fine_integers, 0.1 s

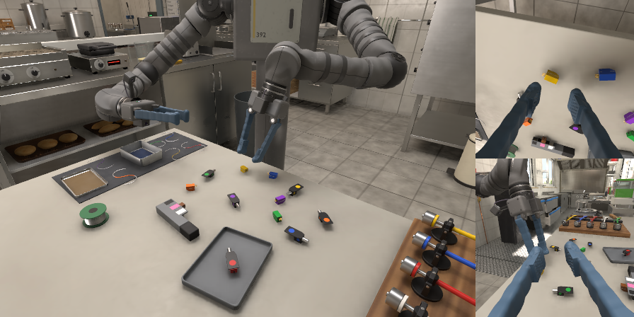R 546 -233 155, 27 96 -1, 95 -27 17, 29. L 554 -39 63, 20 -31 -93, 57 81 -14, 39. Camera 1241 33 415, -87 -13 -47, -15 99 -1
54563,-23345,15516,-13547,-12167,-15245,2852,55406,-3882,6311,8214,27126,-3445,3941

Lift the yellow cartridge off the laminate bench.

54109,-23691,15693,-13336,-12185,-15254,2852,54740,-5393,5126,11419,26602,-1538,3941
